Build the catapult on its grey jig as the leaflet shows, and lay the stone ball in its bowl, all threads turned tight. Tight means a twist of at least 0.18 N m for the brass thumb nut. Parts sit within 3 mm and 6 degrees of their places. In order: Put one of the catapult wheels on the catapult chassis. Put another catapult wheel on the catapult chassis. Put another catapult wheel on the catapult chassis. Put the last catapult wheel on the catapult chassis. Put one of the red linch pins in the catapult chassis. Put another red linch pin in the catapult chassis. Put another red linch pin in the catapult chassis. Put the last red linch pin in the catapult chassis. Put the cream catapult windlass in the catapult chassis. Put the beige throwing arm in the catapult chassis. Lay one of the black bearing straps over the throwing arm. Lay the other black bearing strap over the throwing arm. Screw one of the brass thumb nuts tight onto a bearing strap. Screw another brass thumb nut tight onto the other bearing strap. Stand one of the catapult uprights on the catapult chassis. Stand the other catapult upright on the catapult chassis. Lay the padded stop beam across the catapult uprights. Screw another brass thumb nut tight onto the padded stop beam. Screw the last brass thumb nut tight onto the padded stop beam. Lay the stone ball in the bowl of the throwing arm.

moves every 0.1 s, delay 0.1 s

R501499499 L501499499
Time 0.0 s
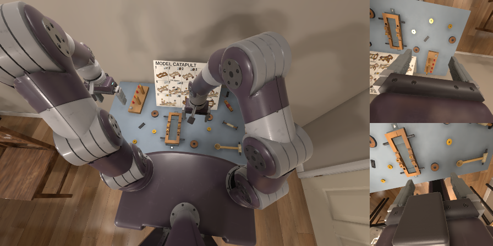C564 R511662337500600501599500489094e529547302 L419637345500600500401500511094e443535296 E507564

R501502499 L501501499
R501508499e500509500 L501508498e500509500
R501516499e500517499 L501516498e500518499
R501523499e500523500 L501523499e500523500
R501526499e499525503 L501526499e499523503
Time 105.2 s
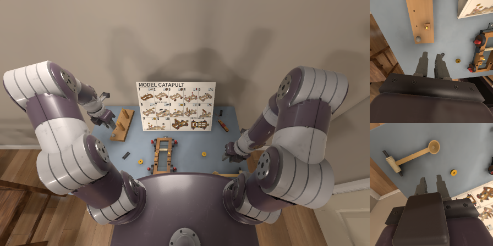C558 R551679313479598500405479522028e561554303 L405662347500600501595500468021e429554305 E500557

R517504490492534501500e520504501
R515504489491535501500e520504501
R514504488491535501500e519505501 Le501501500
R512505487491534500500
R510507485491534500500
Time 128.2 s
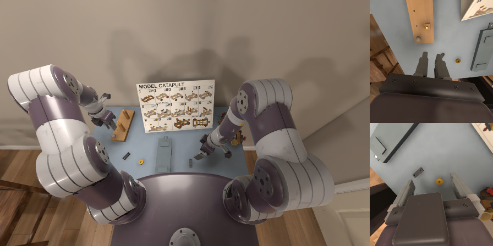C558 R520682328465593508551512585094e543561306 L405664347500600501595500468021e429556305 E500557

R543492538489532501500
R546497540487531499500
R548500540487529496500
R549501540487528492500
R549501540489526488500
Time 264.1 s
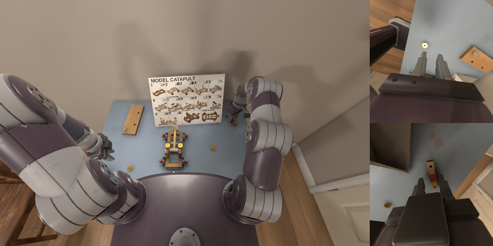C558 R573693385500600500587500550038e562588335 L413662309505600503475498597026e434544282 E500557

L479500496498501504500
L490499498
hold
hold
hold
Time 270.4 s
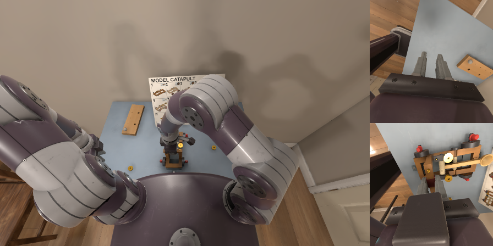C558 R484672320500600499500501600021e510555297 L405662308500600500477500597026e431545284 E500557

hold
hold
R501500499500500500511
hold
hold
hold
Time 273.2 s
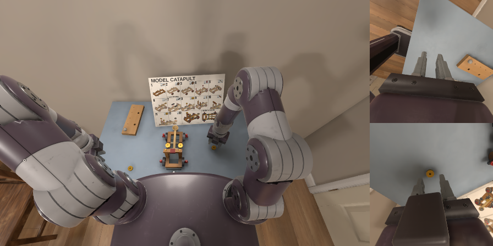C558 R539689337500600499408500539041e542565318 L405662308500600500477500597026e430545283 E500557

R500508498
hold
hold
R501504500501498500500
R502509500501497499500
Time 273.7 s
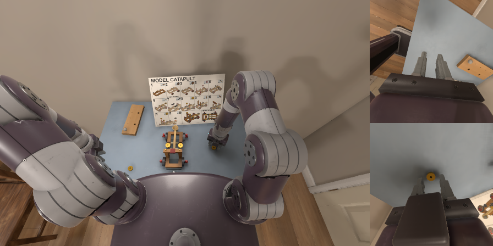C558 R540693337500600500407500538041e542569320 L405662308500600500477500597026e430545283 E500557

R502512500501497499500
R501513499
R501511499501499500500
R501509499
hold
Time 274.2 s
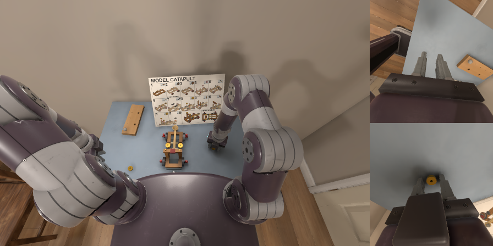C558 R540700337501600501406500534041e541574323 L405662308500600500477500597026e430545283 E500557

R500501499500500500500
hold
hold
R501499499500500500460
hold
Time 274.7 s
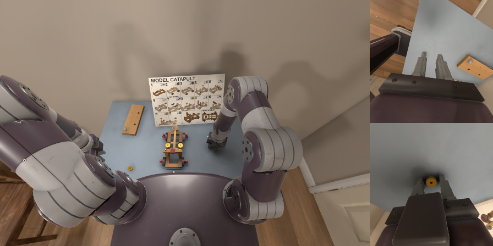C558 R540701338501600501406500533040e541576323 L405662308500600500477500597026e430545283 E500557

hold
hold
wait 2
R500494499
R500488499
R499480499500499500500
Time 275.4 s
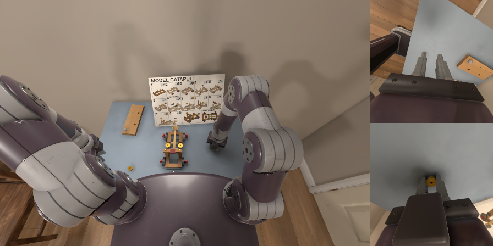C558 R540699337501600501406500533025e541575323 L405662308500600500477500597026e430545283 E500557

R496473498500497500500
R490461497500494500500
R484451495499492500500
R481445494499490500500
R478444494499489501500
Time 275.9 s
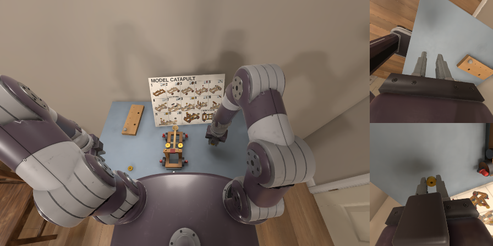C558 R535680336501600502403501524025e539559313 L405662308500600500477500597026e430545283 E500557

R472447492498488501500
R465454490498487501500
R455466488499486501500
R446480486499487501500
R442492485499488501500
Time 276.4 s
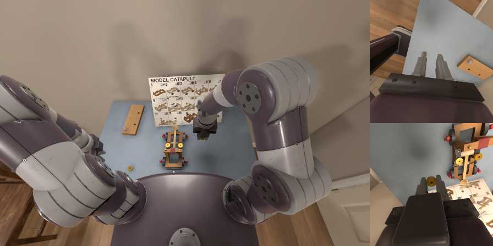C558 R516656331501600502400501501025e534543294 L405662308500600500477500597026e430545284 E500557

R441500484498488501500
R441501484499489501500
R442498484499489502500
R448496486499490502500
R457497488499492502500
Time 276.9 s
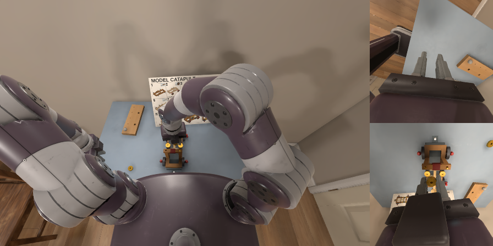C558 R485655323501600500402501480025e519546291 L405662308500600500477500597026e431545284 E500557

R475504492500495501500
R491510497500498501500
R499508499
hold
hold
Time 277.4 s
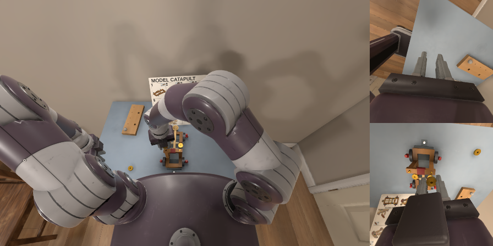C558 R475657320500600500403500474025e512549291 L405662308500600500477500597026e431545283 E500557

hold
R500504500
R500508500
R501511500
R501513500
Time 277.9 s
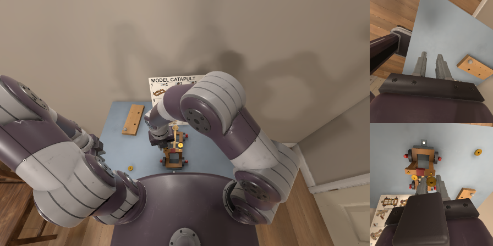C558 R475660320500600500403500474025e511550292 L405662308501600500477500597026e431545284 E500557

R501512500
R501510500
R501507500
R501504500
R501503499
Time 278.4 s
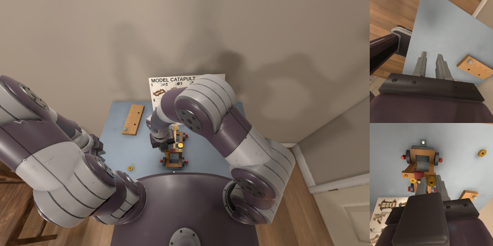C558 R475666321500600500403500474025e509553294 L405662308501600500477500597026e431545284 E500557

R501503499
R501503499
R501503500
hold
hold
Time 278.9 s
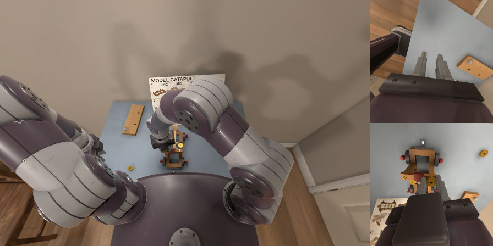C558 R475668321500600500403500474025e508555295 L405662308501600500477500597026e431545284 E500557

R501500499
hold
R501500499500510500500
R501500499500529500500
R501500499500545500500
R501500500500552500500
R501500500500556500500
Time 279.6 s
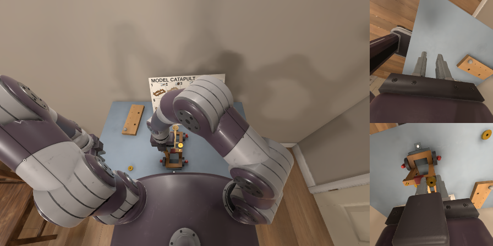C558 R475668320500600500401500512025e508554295 L405662308501600500477500597026e431545284 E500557

R501500499500557500500
R501500499501557500500
R500500499501557500500
R500500499500557500500
R500500500500557500500
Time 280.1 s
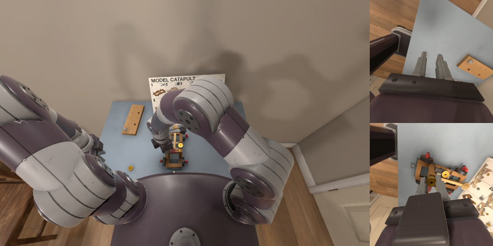C558 R475668320500600501461500592025e508554295 L405662308501600500477500597026e431545284 E500557

R501500500500557500500
R501500500500556500500
R501500499501557500500
R501500499501557500500
R500500500501557500500
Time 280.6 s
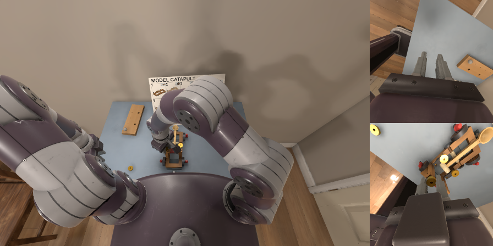C558 R475668320500600500562500578025e508555295 L405662308501600500477500597026e431545284 E500557

R500500500500557500500
R501500500500556500500
R501500500501557500500
R501500499501557500500
R501500499501557500500
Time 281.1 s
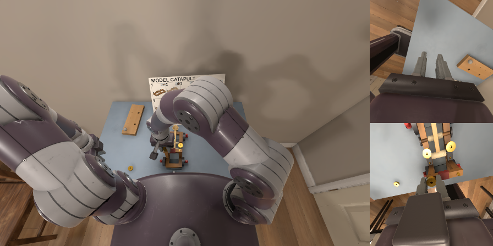C558 R475668320500600500599500483025e508555295 L405662308501600500477500597026e431545284 E500557

R501500500500557500500
R500500500500557500500
R500500500500557500500
R501500500501557500500
R501500500501554500500
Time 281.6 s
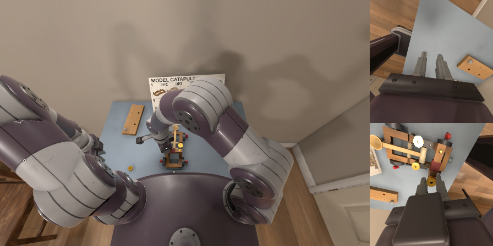C558 R475668320500600500533500406025e507555295 L405662308500600500477500597026e431545284 E500557

R501500500500550500500
R501500500500537500500
R501500499500518500500
hold
hold
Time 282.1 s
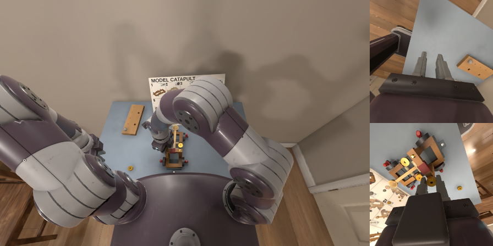C558 R475668320500600500460500408025e508555295 L405662308501600500477500597026e431545284 E500557

R501501500500500500510
R501501500500500500508
hold
R500499499
R501499499500497500500
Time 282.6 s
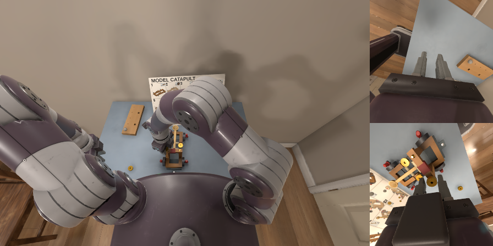C558 R475668321500600500460500409033e507555295 L405662308501600500477500597026e431545284 E500557

R501499499500480500500
R501499499500462501500
R501499499500450501500
R501499500500445500500
R501499500500442500500
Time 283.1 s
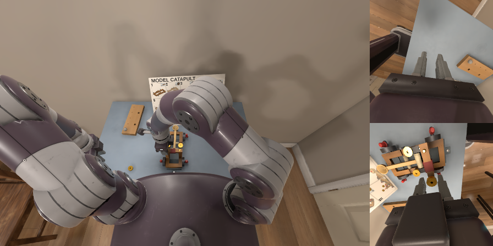C558 R475668320500600500507500400033e508555295 L405662308501600500477500597026e431545284 E500557

R501500499499441500500
R501500499499442500500
R501499500499443501500
R501499500500443501500
R501500499500443500500
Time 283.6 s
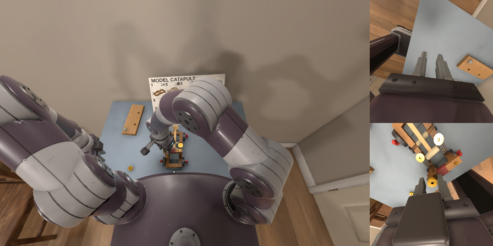C558 R475668320500600500592500460033e508555295 L405662308501600500477500597026e431545284 E500557

R501500499500442500500
R501499499499442500500
R501499499499442500500
R501499500500442500500
R501499500500442501500
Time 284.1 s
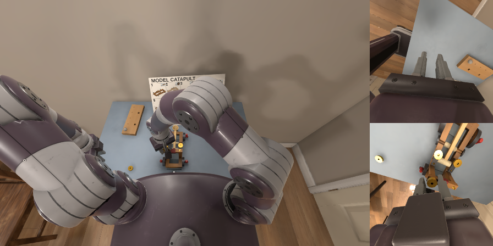C558 R475668320500600500578500563033e507555295 L405662308501600500477500597026e431545284 E500557

R501499499500442500500
R501500499500443500500
R501500499500443500500
R501499500500442500500
R501499500499442500500
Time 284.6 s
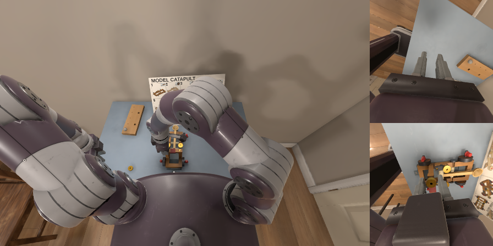C558 R475668320500600500481500598033e507555295 L405662308501600500477500597026e431545284 E500557

R501499500499443500500
R501500499500442501500
R501500499500442501500
R501499499500443500500
R501499499500447500500
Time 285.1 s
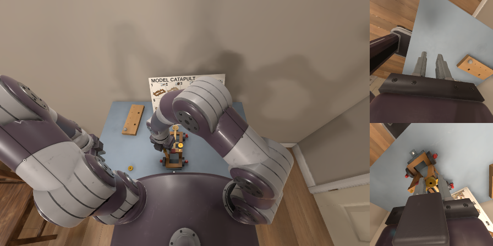C558 R475668320500600500404500529033e507555295 L405662308501600500477500597026e431545284 E500557

R501499500500454501500
R501499500500471501500
R501499499500490500467
hold
hold
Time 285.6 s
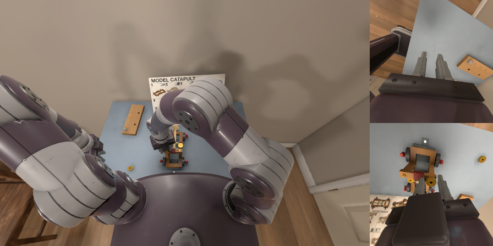C558 R475668320500600500407500464028e507555295 L405662308501600500477500597026e431545284 E500557

hold
R501500500500503500500
R501500500500520500500
R501500499500539500500
R501500499500550500500
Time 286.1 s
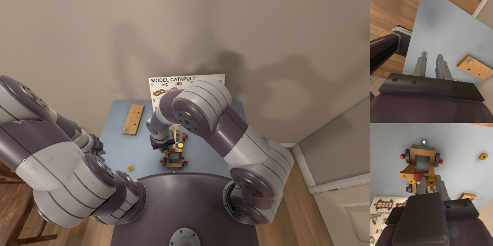C558 R475668321500600500403501476025e507555295 L405662308501600500477500597026e431545284 E500557

R501500499501555500500
R500500499501557500500
R500500500500557500500
R500500500500558500500
R500500500500559500500
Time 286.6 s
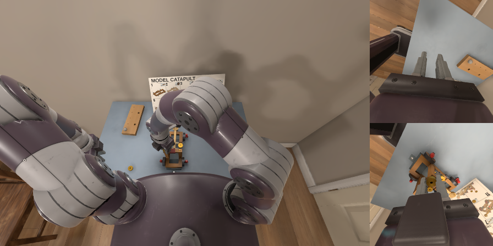C558 R475668320501600500428500569025e507555295 L405662308501600500477500597026e431545284 E500557

R501500499501558501500
R501500500501557501500
R501500500501558500500
R500500500500558500500
R500500500500558500500
